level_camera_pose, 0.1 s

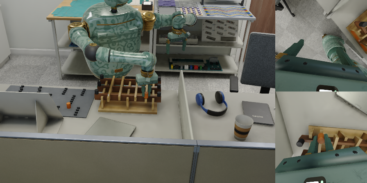R 56 871 1395, -1 100 0, -96 -1 -26, 22. L 253 773 1772, 0 100 0, -89 0 -45, 110. Base. Camera 1007, 1 52 85, 100 -1 0
R514718599499600500404499474022 L563693693500600500411500455110 B500500500

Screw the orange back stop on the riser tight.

R514718599500600500402500520015
